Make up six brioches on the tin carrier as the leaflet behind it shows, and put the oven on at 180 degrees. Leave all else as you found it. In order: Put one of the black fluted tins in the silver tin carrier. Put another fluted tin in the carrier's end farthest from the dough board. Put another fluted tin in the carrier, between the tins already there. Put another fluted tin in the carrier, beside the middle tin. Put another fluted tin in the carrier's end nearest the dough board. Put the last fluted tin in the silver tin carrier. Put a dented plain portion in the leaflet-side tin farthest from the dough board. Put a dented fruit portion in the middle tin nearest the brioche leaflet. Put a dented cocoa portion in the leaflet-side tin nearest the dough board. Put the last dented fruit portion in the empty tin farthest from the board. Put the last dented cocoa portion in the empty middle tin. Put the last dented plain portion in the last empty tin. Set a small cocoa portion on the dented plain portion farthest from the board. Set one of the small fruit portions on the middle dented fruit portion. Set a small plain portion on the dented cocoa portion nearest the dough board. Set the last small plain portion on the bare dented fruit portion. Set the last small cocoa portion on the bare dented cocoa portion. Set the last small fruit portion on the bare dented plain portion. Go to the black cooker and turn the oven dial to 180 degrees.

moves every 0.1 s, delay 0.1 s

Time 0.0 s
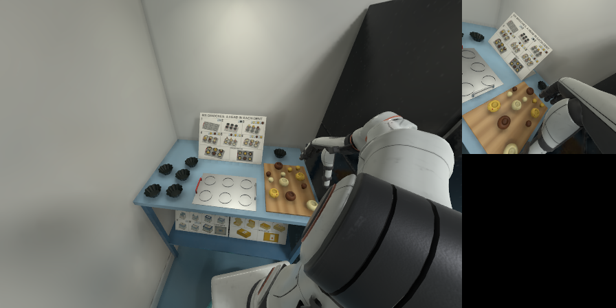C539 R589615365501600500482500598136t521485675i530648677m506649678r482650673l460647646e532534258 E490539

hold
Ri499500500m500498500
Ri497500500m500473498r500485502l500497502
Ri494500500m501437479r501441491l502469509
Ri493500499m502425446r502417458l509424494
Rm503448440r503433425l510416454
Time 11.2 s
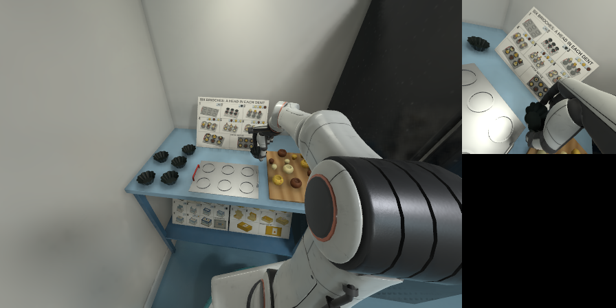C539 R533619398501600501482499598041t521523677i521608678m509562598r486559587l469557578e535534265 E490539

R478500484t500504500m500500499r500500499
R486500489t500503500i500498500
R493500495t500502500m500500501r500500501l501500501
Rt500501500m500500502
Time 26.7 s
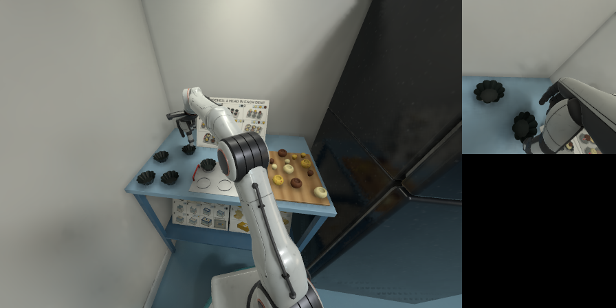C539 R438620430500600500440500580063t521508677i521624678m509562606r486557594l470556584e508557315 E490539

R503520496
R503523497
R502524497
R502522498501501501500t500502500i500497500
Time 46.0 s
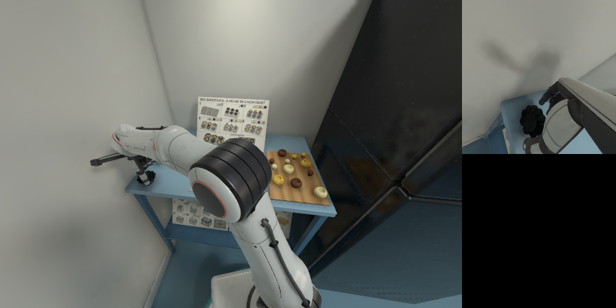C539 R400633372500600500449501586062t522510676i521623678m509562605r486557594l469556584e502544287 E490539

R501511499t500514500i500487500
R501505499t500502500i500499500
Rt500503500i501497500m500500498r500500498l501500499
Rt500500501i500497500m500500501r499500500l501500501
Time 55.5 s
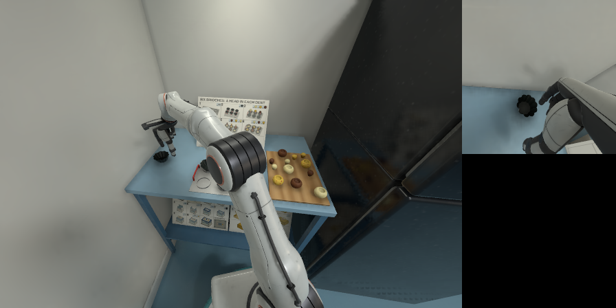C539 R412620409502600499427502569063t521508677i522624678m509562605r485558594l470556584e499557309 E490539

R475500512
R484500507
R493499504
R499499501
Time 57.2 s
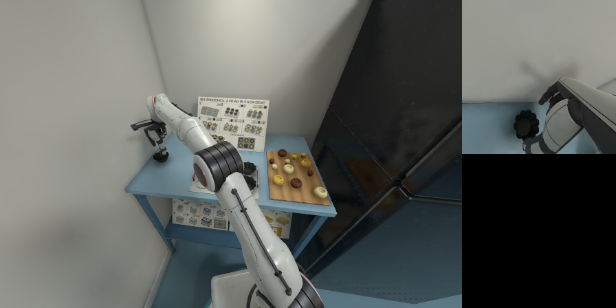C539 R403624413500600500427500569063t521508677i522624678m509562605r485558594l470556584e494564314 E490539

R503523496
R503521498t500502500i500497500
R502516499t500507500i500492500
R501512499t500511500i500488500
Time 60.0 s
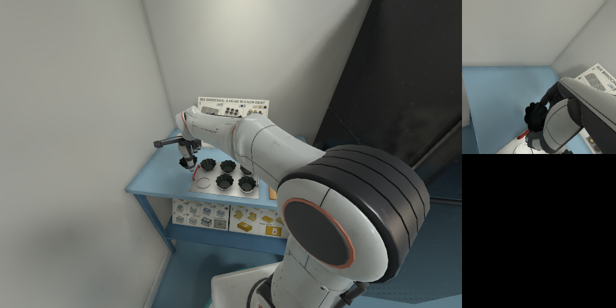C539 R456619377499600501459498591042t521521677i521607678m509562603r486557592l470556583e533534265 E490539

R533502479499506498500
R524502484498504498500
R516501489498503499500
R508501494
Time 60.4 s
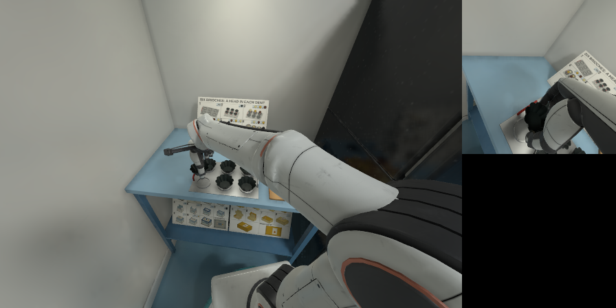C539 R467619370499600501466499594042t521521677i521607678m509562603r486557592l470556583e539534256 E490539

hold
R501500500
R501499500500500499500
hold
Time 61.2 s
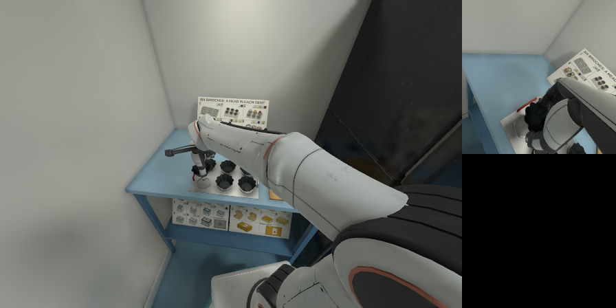C539 R468620369501600500466500594042t521521677i521607678m509562603r486557592l470556583e539534256 E490539

R501509500
R500518500
R500526501500500501500
R500529500
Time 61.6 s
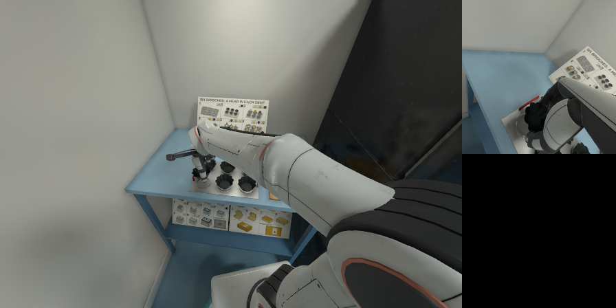C539 R468627370500600500466500594042t521521677i521607678m509562603r486557592l470556583e538534258 E490539

R501525500
R501518500
R501513500
R501509499t500501500i500499500
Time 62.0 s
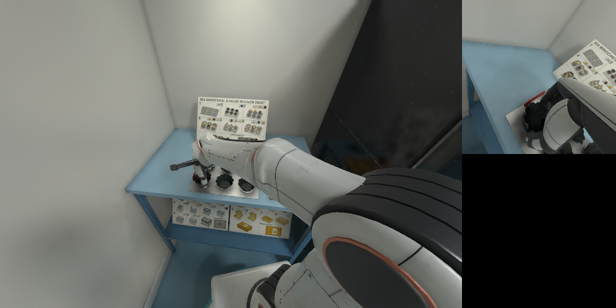C539 R468637370500600500466500594042t521521677i521607678m509562603r486557592l470556583e536534261 E490539

Rt500501500i500499500
Rt500499500i500502500
Rt500498500i500503500
Rt500497500i500503500
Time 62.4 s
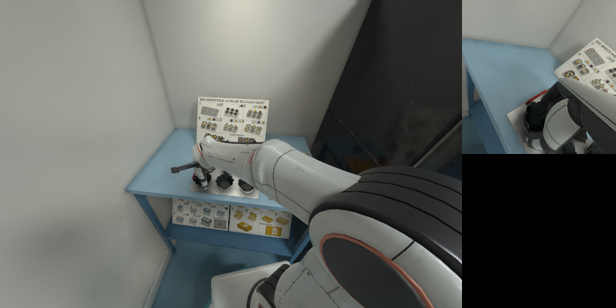C539 R468638370500600500466500594043t521521677i521609678m509562603r486557592l470556583e536534261 E490539

Rt500496500i500503500
Rt500492500i500509500m500500501r500500501
Rt500491500i500512500l500500501
Rt500495500i500509500m500500501r500500502
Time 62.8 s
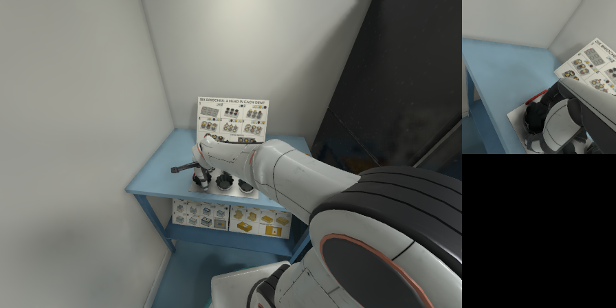C539 R468638370500600500466500594056t521513677i521618678m509562604r486557592l470556583e536534261 E490539

Rm500500501
Rl500500501
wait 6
R501500500
hold
hold
hold
R500491499t500499500i500501500
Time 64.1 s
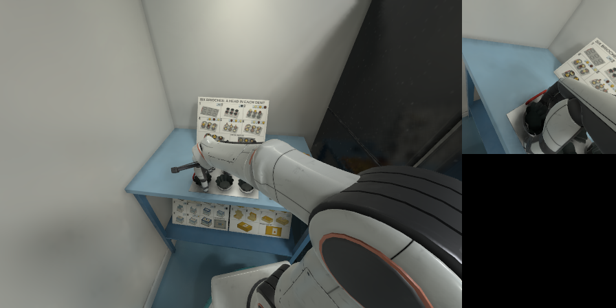C539 R468638370500600500466500594059t521511677i521622678m509562605r486557594l469556585e536534261 E490539

R500480499
R500466500
R503459501t500503500i500499500
R514459503t500508500i500493500
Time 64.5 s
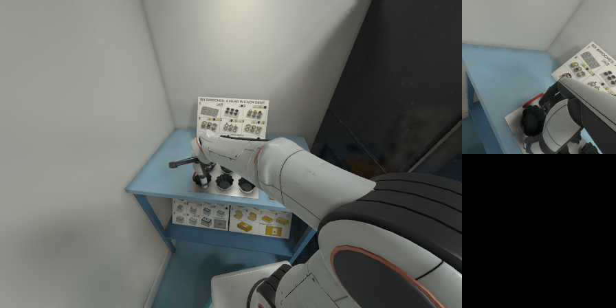C539 R468627370500600501467499594060t521511677i521622678m509562605r486557594l469556585e538534257 E490539

R527466504t500512500i500489500
R539480506499499500500t500510500i500489500
R548494508499498500500t500502500i500498500r500500499l501500499
R551501509t500503500i500497500m500500496r500501496l501500497
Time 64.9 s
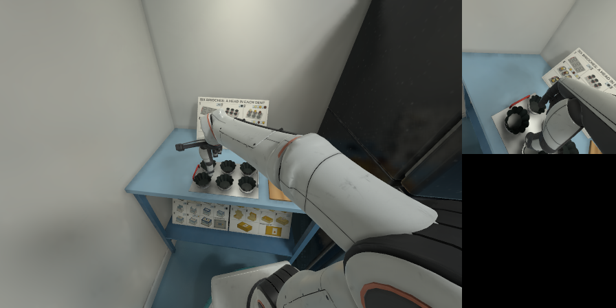C539 R481615372499600500465500594042t521523677i521611678m509562605r486557594l469556585e540535250 E490539

R552501509500499499500t500501500m500500501r500500501l501500500
R551501508500499499500t500502499i500495499m499500500r499500500l500499500
R551502508500499499500t500501500i500499500m500500502r500500502l500499502
R551501508500499499500l500500501
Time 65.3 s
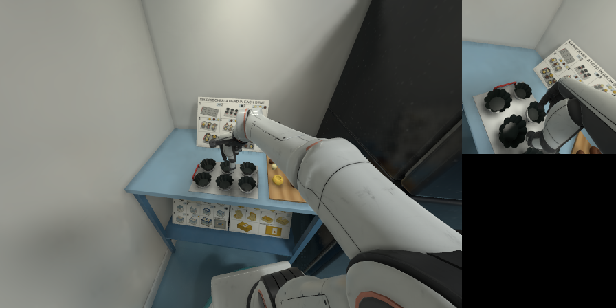C539 R503616376499600500463500593039t521524676i521608678m509562605r486557593l470555584e537535247 E490539

R551501509500499499500
R550502509500499499500
R550502508500498499500
R551501508
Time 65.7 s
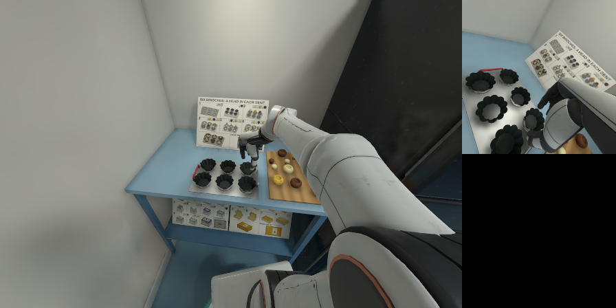C539 R522617380499600500462500592040t521524677i521609678m509562605r486557594l470555585e534534250 E490539

R552501509500499499500
R551502509
R550502508499499499500
R549502508
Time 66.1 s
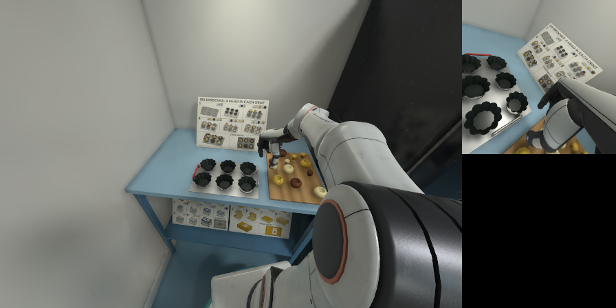C539 R548617384499600500459499591040t521524677i521609678m509562605r486557594l470555585e535534262 E490539

R547501508500499499500
R542501506
R534501505500499499500
R525501504
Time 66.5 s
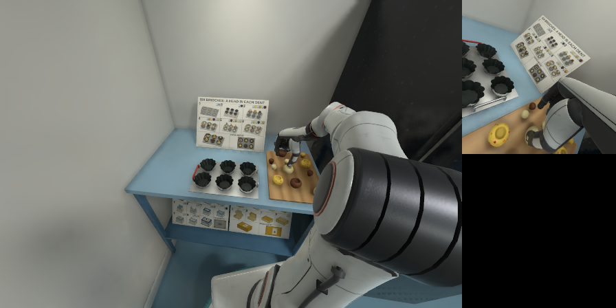C539 R567618387499600500458500591040t521524677i521609678m509562605r486557594l470555585e540534272 E490539

R516501502
R507500501
R502499500500500499500
R500499499
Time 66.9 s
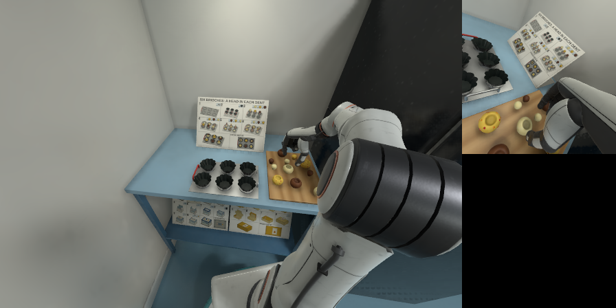C539 R573618389499600500457500590040t521524677i521609678m509562605r486557594l470556585e542535274 E490539

hold
hold
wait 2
R499500499
hold
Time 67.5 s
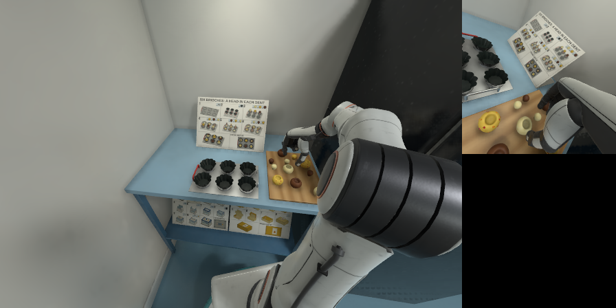C539 R573618388500600500457500590040t521524677i521609678m509562605r486557594l470556585e542535274 E490539

R499499500
hold
hold
R499509497
R499519496
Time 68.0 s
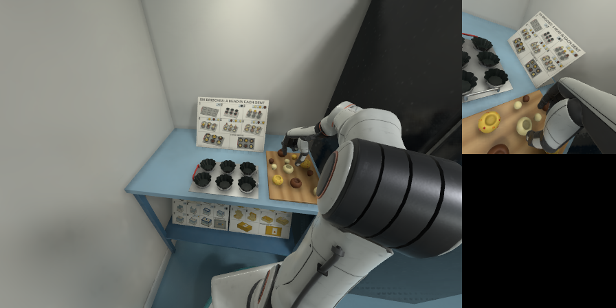C539 R573620388500600500457500590040t521524677i521609678m509562605r486557594l470556585e542535274 E490539

R500525496
R500526497
R499523497
R499517498t500504500i500496500
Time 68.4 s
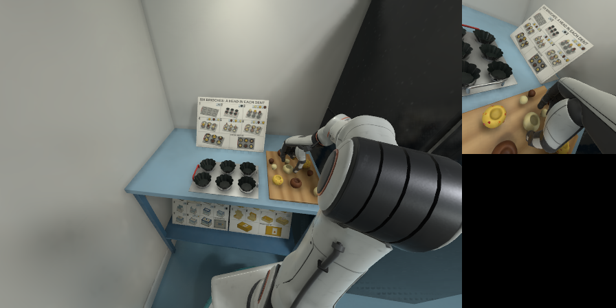C539 R573630387500600499457500590040t521524677i521609678m509562605r486557594l470556585e542535275 E490539

R500507499t500509500i500490500
Rt500513500i500487500
Rt500512500i500488500
Rt500500499i500497499
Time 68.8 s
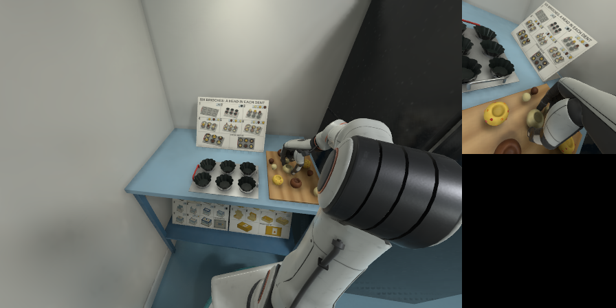C539 R573633387500600500457500590026t521534677i521599679m509562605r486557594l470556585e543535276 E490539

Rt500502499i501494498m500500499r500500499l500500499
Rt501505498i501493498m500499495r500500496l501500496
R500498500t501507499
R500490500t501507499m500500495r500500496l501501496
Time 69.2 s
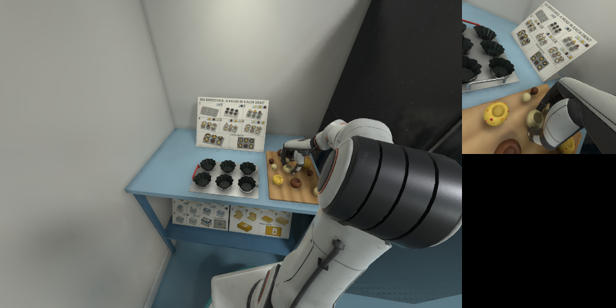C539 R573633387500600500457500590025t521533676i522597678m509561602r486557591l470556582e543535276 E490539

R499480500m500500495r500500496l501501496
R497467500r500500496
R491460500m500500496r500501496l500501497
R476468501
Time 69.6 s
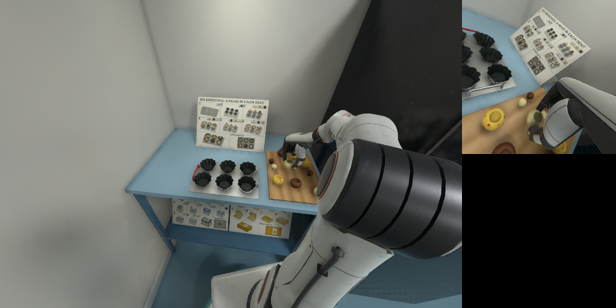C539 R571620387500600500457500590024t522534676i521597678m509561595r486557586l470557577e541534272 E490539

R460482503t500506499i500494499m500501497r499501497l500501497
R451494504
R448498504i501494499m500502498r499502498l500501498
R448501504
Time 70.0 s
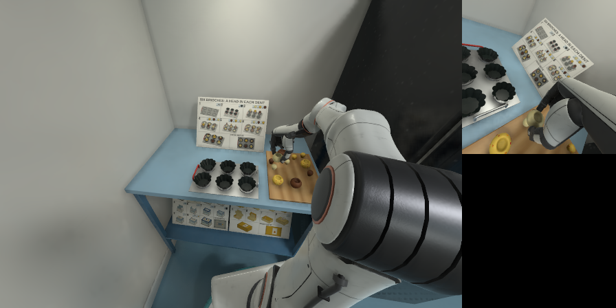C539 R554616389500600500457500590023t521534676i521596678m509562593r486558583l470558574e537534267 E490539

R448501504
R449501504
R449501504
R448501504
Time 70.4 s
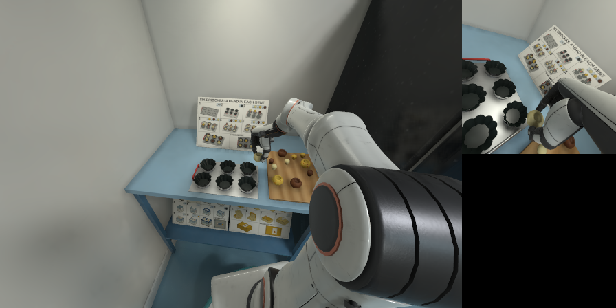C539 R529616391501600499457501590023t521535676i522596678m509563592r486560582l469559574e535534263 E490539

R448501504501499500500
R449501504
R449501504
R449501504
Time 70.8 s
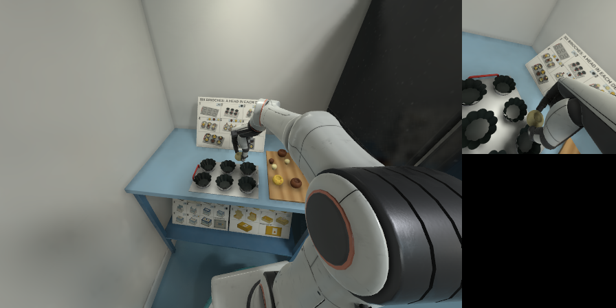C539 R506617393501600500457501590023t521535676i522596678m509563592r486560582l469559574e535534265 E490539

R449501504
R449501504
R452501504
R458501503
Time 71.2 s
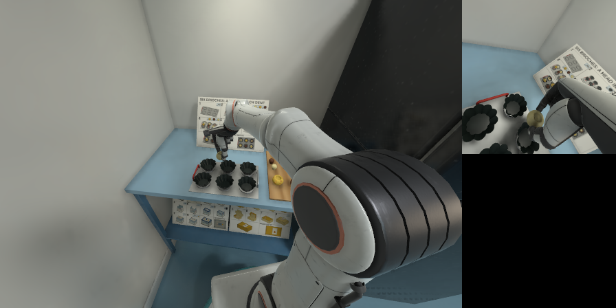C539 R483618394501600500457501590023t521535676i522596678m509563592r486560582l469559574e532534271 E490539

R465501503
R474500502
R483500501500500501500
R493499500
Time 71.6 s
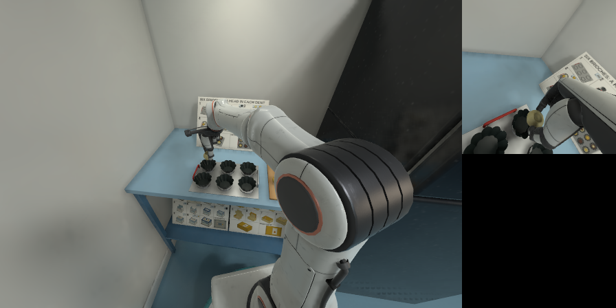C539 R471618395501600500457501590023t521535676i522596678m509563592r486560582l469559574e530535275 E490539

hold
hold
hold
hold
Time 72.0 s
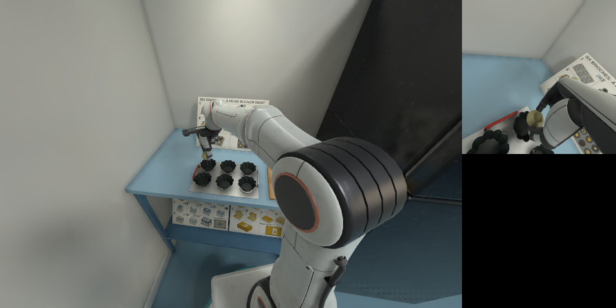C539 R471618396500600500457500590023t521535676i522596678m509563592r486560582l469559574e529535275 E490539

hold
R502499499
hold
hold
hold
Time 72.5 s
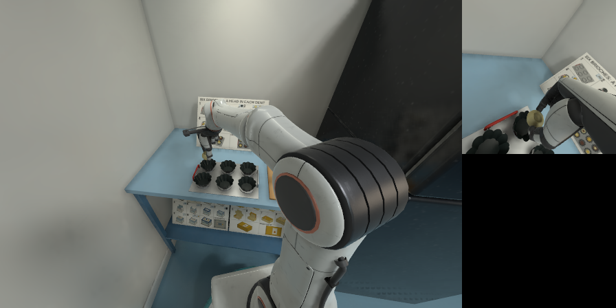C539 R471618395500600500457500590023t521535676i522596678m509563592r486560582l469559574e530535275 E490539

R502507500
R503516500
R503521500
R502520500
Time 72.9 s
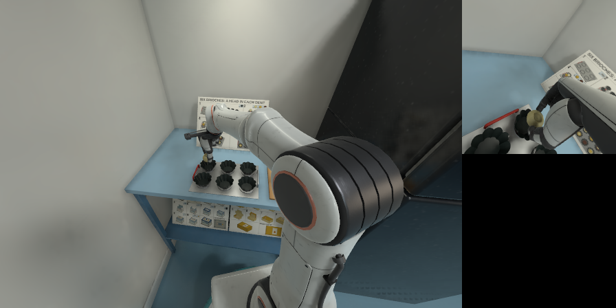C539 R472624396500600500457500590023t521535676i522596678m509563592r486560582l469559574e529535276 E490539

R501516499t501506499r500501499
R501511499t501504499i500496499
R500505499t500501500i500499500r500500499
Rt500499500i500501500r500499500
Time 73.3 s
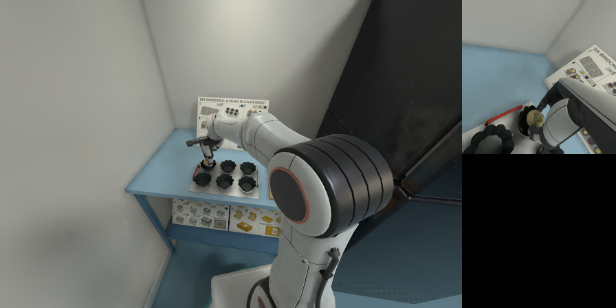C539 R471630396500600500457500590023t522535676i521596678m509563592r486560581l469559574e528535278 E490539

Rt499498500i500501500
R501498499t500498500i500502500
Rt500497500i500503500m500500501r500500501l500500501
Rt500494500i500508500m500499507r500499506l501498505
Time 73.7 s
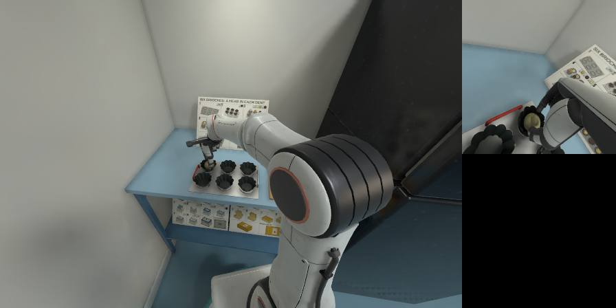C539 R471630396500600500457500590027t521533676i521598678m509563592r486559582l469559574e529535277 E490539

Rm500500508l500499505
Ri500506500m499500508r500499503l500500505
Rm499499507r500500503l500500504
hold
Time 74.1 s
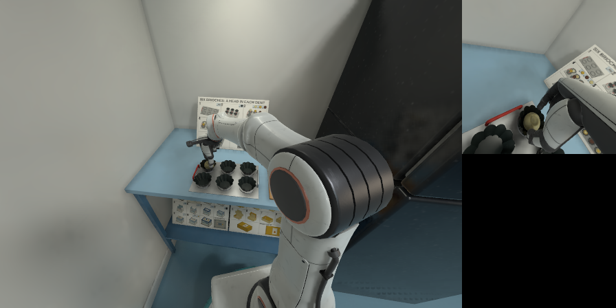C539 R471630396500600500457500590035t521528676i521606678m509562602r486558588l469557580e529535277 E490539

Rr500500503l500500502
Ri500499500m500500501r500500503l501499502
Rr500500503
Rr500500503
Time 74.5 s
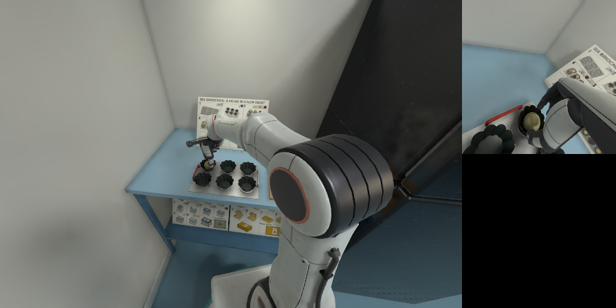C539 R471630396500600500457500590035t521527676i522606678m509561605r486558592l469556583e529535277 E490539

R501498500t500499500i499500500r500499502l501499501
R501489500
R502479499t500496500i500503500
R510468497500501501500
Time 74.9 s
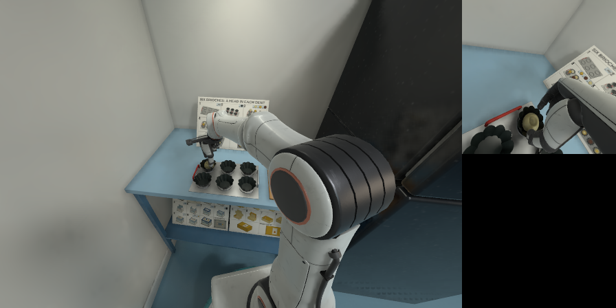C539 R472625396500600500457500590037t521526676i521607678m509561605r486557594l470555584e529535276 E490539

R521464493
R535476489500501500500
R547491485500502500500
R552500484
